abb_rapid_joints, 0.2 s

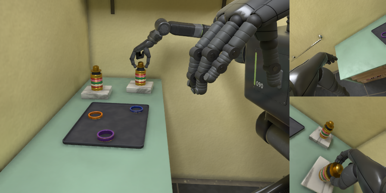R joints 80 101 -64 104 81 -61 24, 423 -561 914, 0 0 -100, 96 -28 0, 44, tips 16 17 124, 24 75 125, 6 77 126, -10 40 62, -21 40 56. L joints 10 117 35 122 106 -75 45, 395 301 1093, 0 0 -100, -100 0 0, 96, tips 15 12 123, 21 -106 124, 4 -106 125, -13 -107 122, -28 -104 102. Torso joints 185. Base. Camera 562 578 1179, -13 -92 -36, -99 14 2
T_ROB_R: MoveAbsJ [79.5,100.8,-64.0,104.1,80.9,-61.4,23.8], vmax, fine, tool0;
T_ROB_R: g_MoveTo 44.0;
T_ROB_R: Set_thumb [15.8,17.0,124.0];
T_ROB_R: Set_index [24.1,75.3,125.4];
T_ROB_R: Set_middle [6.2,76.7,125.8];
T_ROB_R: Set_ring [-9.8,40.1,61.5];
T_ROB_R: Set_little [-20.8,39.9,55.5];
T_ROB_L: MoveAbsJ [9.7,116.5,34.6,121.6,105.8,-75.1,45.2], vmax, fine, tool0;
T_ROB_L: g_MoveTo 96.0;
T_ROB_L: Set_thumb [15.1,12.0,123.1];
T_ROB_L: Set_index [21.1,-105.6,124.2];
T_ROB_L: Set_middle [4.0,-106.2,125.3];
T_ROB_L: Set_ring [-12.6,-106.9,121.5];
T_ROB_L: Set_little [-28.1,-104.4,102.2];
Set_torso [185.0];
Set_base [0.0,0.0,0.0];

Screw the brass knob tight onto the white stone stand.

T_ROB_R: MoveAbsJ [77.4,96.6,-60.4,109.2,63.8,-76.4,57.7], vmax, fine, tool0;
T_ROB_R: g_MoveTo 29.1;
T_ROB_R: Set_thumb [15.7,30.2,122.1];
T_ROB_R: Set_index [22.9,67.4,124.2];
T_ROB_R: Set_middle [6.0,66.6,123.5];
T_ROB_R: Set_ring [-9.8,40.1,58.6];
T_ROB_R: Set_little [-20.9,39.9,53.5];
Set_base [-0.1,0.0,0.0];
